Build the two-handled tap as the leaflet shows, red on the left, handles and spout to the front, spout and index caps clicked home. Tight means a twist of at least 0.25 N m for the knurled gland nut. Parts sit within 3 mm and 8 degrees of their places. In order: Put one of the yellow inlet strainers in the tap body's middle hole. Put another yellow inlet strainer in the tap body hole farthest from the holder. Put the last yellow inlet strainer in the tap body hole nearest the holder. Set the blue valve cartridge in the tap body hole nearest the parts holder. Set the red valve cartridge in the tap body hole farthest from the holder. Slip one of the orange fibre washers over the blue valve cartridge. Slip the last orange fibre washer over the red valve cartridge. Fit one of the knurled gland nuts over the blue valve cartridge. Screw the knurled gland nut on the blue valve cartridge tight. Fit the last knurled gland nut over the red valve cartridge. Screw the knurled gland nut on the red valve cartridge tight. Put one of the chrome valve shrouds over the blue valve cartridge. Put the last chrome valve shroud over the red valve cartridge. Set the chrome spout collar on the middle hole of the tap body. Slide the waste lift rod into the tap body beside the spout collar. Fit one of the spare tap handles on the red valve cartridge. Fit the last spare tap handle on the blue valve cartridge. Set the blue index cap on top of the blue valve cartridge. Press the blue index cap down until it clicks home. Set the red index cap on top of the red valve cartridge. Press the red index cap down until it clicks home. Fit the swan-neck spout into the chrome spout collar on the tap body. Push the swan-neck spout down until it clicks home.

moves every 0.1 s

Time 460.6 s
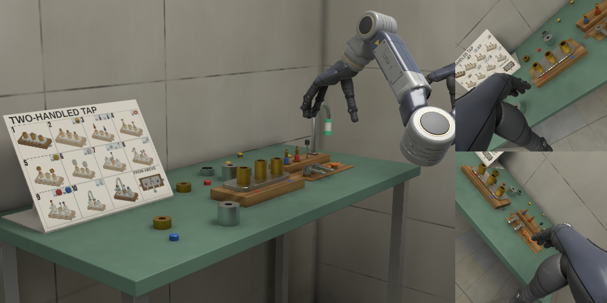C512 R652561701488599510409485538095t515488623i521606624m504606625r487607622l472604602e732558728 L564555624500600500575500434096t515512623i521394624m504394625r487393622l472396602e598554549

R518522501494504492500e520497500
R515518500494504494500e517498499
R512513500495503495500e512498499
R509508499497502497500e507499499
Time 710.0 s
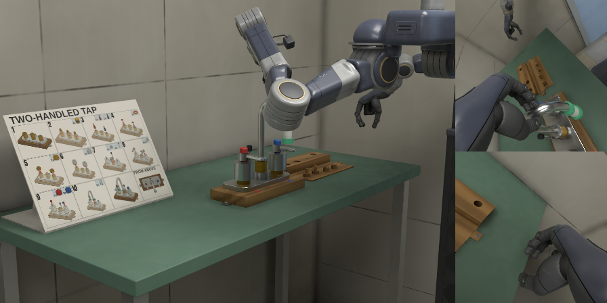C512 R625588794500600500425500566031t515524624i524570625m507570625r490541566l478539560e721522764 L534552678495600506437502423013t514468624i523440625m506440626r490457556l478458550e533545597

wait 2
L501500499t502482494i499509497m500509496
Lt501494499i500503499m500503499
Lt500501500i500499500m500499500
Lt500502500i500498500m500498500
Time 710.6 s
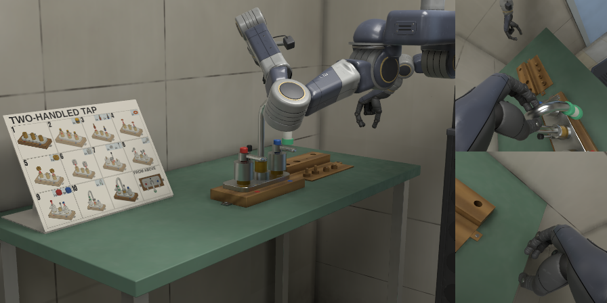C512 R625588794500600500425500566031t515524624i524570625m507570625r490541566l478539560e721522764 L534552678495600506437502423016t515470625i524439625m506439626r490457556l478458550e534545597

Lt500503500i499497500m500497500
Lt500504500i500496500m500496500
Li500495500m500495500r500502504l500501503
Lt500501500r500501504
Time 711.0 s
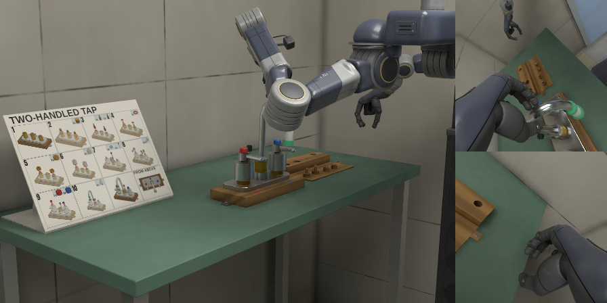C512 R625588794500600500425500566031t515524624i524570625m507570625r490541566l478539560e721522764 L534552678495600506437502423025t514474625i523434625m506434626r490458558l478459552e533545597

Lr500502507l501502506
Ll501501503
L502499499501500501500m500500499r500500504l500500502e501498498
L505495496503500504500r500500502l500500502e505498493
